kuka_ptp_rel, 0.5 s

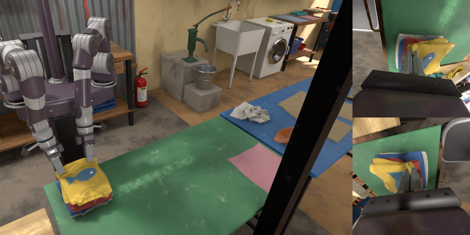R joints -8 37 37 128 -6 -43 -79, 326 -139 904, 34 11 -93, -94 0 -34, 7. L joints -44 -5 95 75 -118 10 69, 320 -11 905, 35 -12 -93, 94 0 35, 6. Torso joints 817. Base. Camera 1217 -234 1709, -66 52 -55, 59 81 6

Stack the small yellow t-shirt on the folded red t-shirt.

R: PTP_REL {A1 0.32, A2 -0.05, A3 -0.10, A4 0.03, A5 -0.56, A6 0.34, A7 -0.31}
R: GRIP(36.6)
L: PTP_REL {A1 0.45, A2 0.05, A3 0.10, A4 -0.36, A5 -0.03, A6 -0.77, A7 -0.23}
L: GRIP(38.0)
